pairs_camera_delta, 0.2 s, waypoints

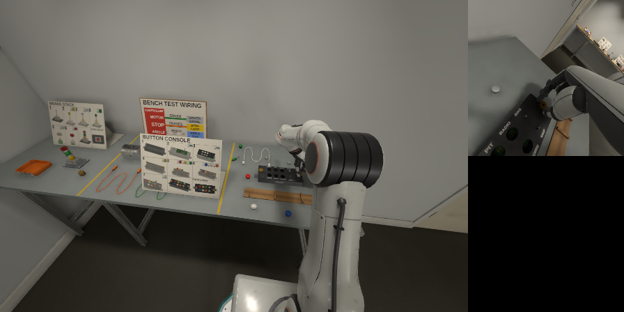R 364 89 888, 1 75 66, 100 -4 2, 0, tips 6 52 177, 38 77 178, 10 64 98, -14 59 89, -31 57 80. Base. Head 8 41. Camera 1578, 0 -75 -66

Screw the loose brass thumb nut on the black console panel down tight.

position x=+0 y=+0 z=+0 grip=+1 thumb thumb_x=+10 thumb_y=+6 thumb_z=-1 index index_x=-5 index_y=-7 index_z=-2 middle middle_x=+0 middle_y=+0 middle_z=-1 ring ring_x=+0 ring_y=+0 ring_z=+0 little little_x=+0 little_y=+0 little_z=+0 | base forward=+0 left=+0 turn_left=+0.0 | head pan=-0.1 tilt=+0.0
